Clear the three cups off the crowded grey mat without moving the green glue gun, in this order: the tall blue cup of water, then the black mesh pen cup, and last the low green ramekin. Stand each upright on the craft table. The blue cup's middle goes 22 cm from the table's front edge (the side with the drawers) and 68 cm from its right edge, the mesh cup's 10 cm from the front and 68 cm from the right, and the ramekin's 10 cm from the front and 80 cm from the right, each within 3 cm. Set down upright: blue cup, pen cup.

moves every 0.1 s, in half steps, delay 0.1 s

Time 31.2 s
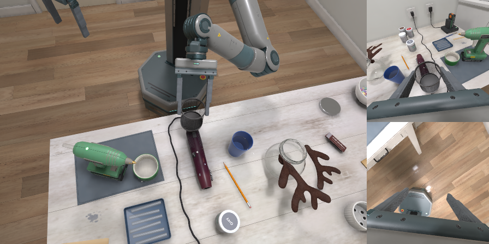C562 R406639425500600500414500551128e350583487 L523650339499566425400499501080e591650402

L633540532499494498500e654440588
L615544535e639432587
L599550537499496498500e618436583
L586556537500496500500
L573560535
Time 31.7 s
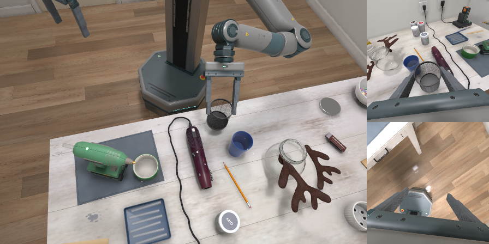C562 R406639425500600500414500551128e350583487 L547658345502565424400500498080e621640419

L554554528
L534542520501498497500
L516524511
L506512506
hold
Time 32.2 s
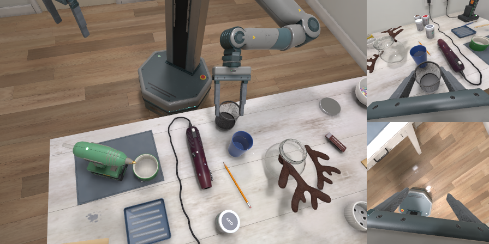C562 R406639425500600500414500551128e350583487 L555667349503566425400500496080e631637431

hold
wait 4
L497496503
hold
hold
L497496503
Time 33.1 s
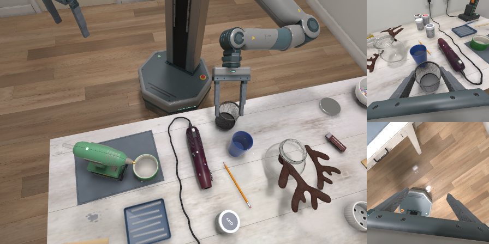C562 R406639425500600500414500551128e350583487 L555668349503566425400500496080e631637431

hold
hold
hold
L501502504
L501506504
L501514504498500501500
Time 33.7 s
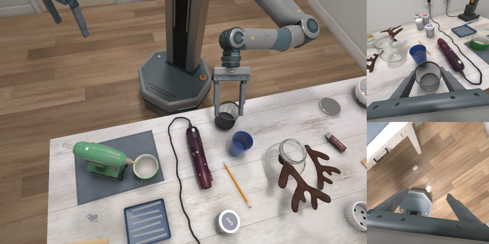C562 R406639425500600500414500551128e350583487 L555668349503566425400500496080e630637431

L499518503
L499518503
L499512503
L501506502
hold
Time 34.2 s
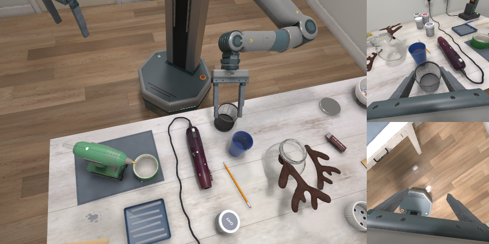C562 R406639425500600500414500551128e350583487 L555671349503565424400500496080e630640433

L501500502500500500496
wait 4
L499498503500500500540
L499498503500500500540
L499498503500500500540
L501498502500500500540
L501498502500500500540
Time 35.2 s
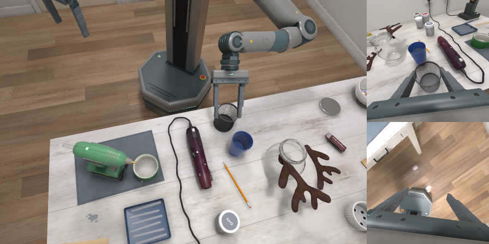C562 R406639425500600500414500551128e350583487 L555672349503565424400500496077e630640433

L501498502500500500540
L501496502500500500522
hold
hold
hold
L499488511
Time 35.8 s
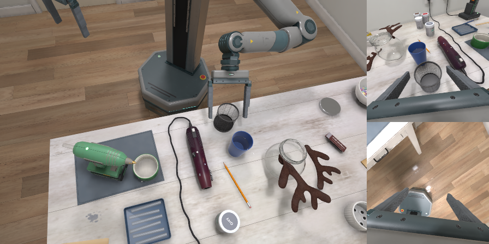C562 R406639425500600500414500551128e350583487 L555672349503566425400500496122e630640433

L497476518502502499500
L496458512504508501500e512460485
L491448497506516500500e517438475
L475444468508526499500e514422460
L454448446510536499500e504412442
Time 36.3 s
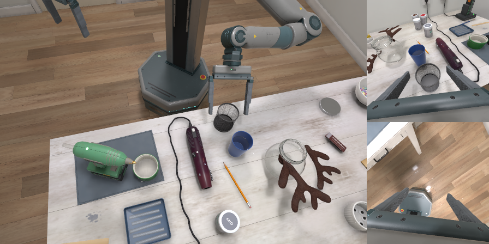C562 R406639425500600500414500551128e350583487 L554666350499567426400500501122e632635432

L429456433508540499500e493414429
L415468434506542500500e471468434
L398482435504544501500e448524439
L383496434503548501500e427562440
L369508430501552502500
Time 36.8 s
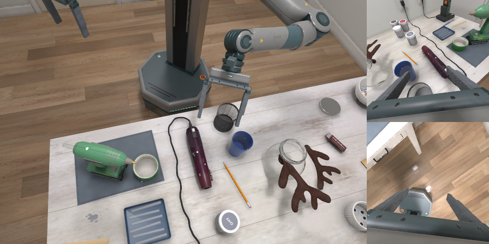C562 R406639424500600500414500551128e350583487 L542660338484571432403501524122e630625420

L361518426498554501500
L359526425498556501500
L359530425498556501500
L361534424499554503500
L361536424499554503500
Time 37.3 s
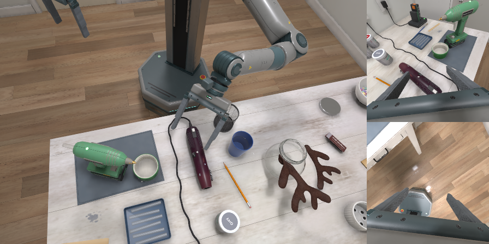C562 R406639424500600500414500551128e350583487 L515665322459572444419500559122e612637408

L368536428497550503500
L379534435496544501500
L403528448496532501500
L429520463498522501500
L454514477
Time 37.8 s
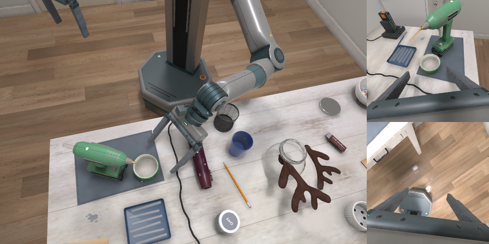C562 R406639424500600500414500551128e350583487 L492672309443571458440500580122e591643396

hold
hold
hold
hold
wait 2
L494500506
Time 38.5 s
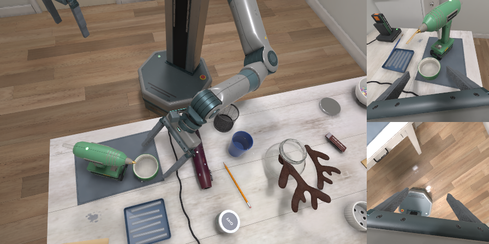C562 R406639425500600500414500551128e350583487 L487673306442571460443500582122e585643394

L488506508
L475522500
L464538487
L454550477
L453552473
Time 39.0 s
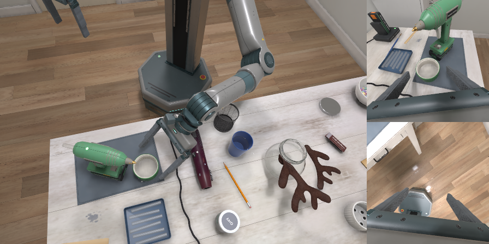C562 R406639425500600500414500551128e350583487 L484677306442571460443500582122e582645393

L461542477
L472530484
L484516491
L492506496
hold
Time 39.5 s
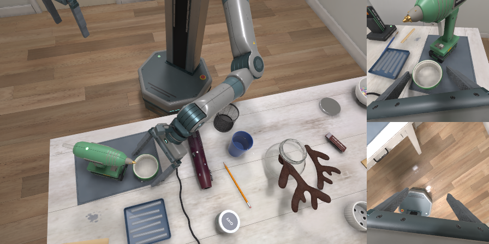C562 R406639425500600500414500551128e350583487 L478684302442571460443500582122e573648392

hold
hold
L501496502500500500463
hold
hold
hold
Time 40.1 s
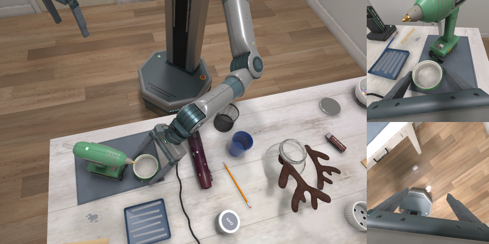C562 R406639425500600500414500551128e350583487 L477685301442571460443500582088e573648392

hold
L501498502500500500495
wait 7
L506486504500500500490
L513472508500498500500
L535450516500496500500
L560432528498494501500
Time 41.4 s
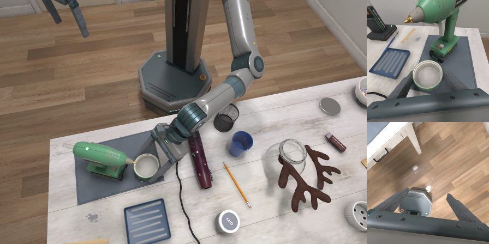C562 R406639424500600500414500551128e350583487 L478683302442571460442499582088e573648392

L591424539498492501500
L611426549500490500500
L625428553500488500500
L630434556500488500500
L633438557500488500500
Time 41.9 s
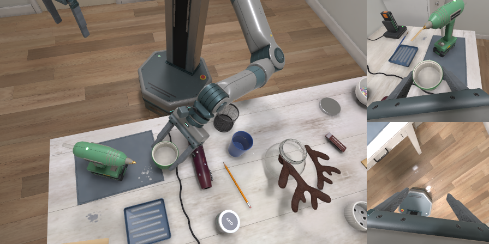C562 R406639425500600500414500551128e350583487 L497670309445571455437500578088e591643396

L635442558500488500500
L638444559500486500500
L635448558500486500500
L618456551500488500500
L597466545502492499500
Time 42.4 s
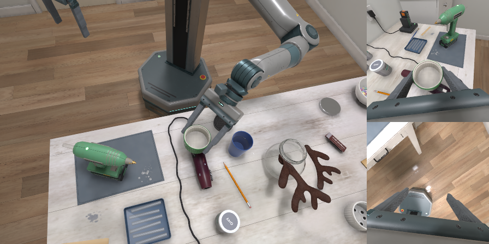C562 R406639425500600500414500551128e350583487 L523660320449570450430500571088e618629408

L582472538502494499500e575364542
L572476533499494498500e561322532
L567478530499494498500e541284522
L563480532500494500500e518278517
L564482533500494500500
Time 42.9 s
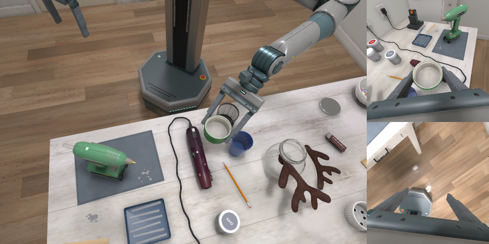C562 R406639424500600500414500551128e350583488 L539656326452571448427500568088e634598417

L566484533500494500500
L580482539500492500500
L604484547500488500500
L625492559500486500500
L635502569502484499500
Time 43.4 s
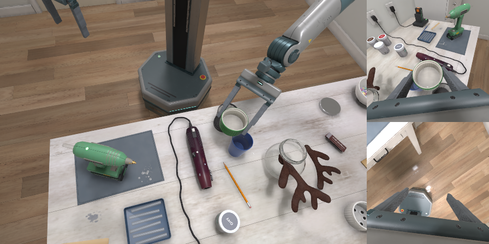C562 R406639424500600500414500551128e350583487 L554653333454570445423500564088e634565423

L632522574502484499500
L623542577502484499500e544506587
L601564574500484500500e553544582
L573578568500486500500e549570566
L550588561501488497500e541584547
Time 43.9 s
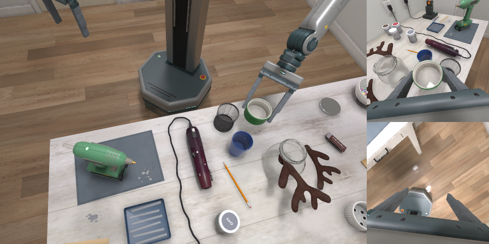C562 R406639425500600500414500551128e350583487 L576658345460570441417500556088e641558440

L530592553501490497500e535588535
L520596548501490497500e527588523
L510584537
L504566526500496500500
L501540515
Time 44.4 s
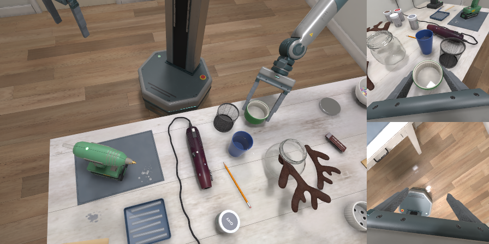C562 R406639425500600500414500551128e350583487 L584677355465571439413500550088e648574448

hold
hold
hold
hold
L501502502
L499506503
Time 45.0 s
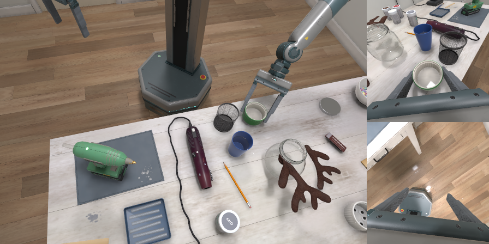C562 R406639425500600500414500551128e350583487 L584681356465571439413500550088e648579448

L499514503
L499518503
L501516502
L501512502
hold
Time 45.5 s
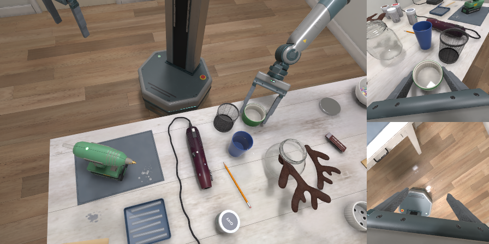C562 R406639425500600500414500551128e350583487 L584684356465571439413500550088e649582448

hold
hold
hold
L499500503500500500533
hold
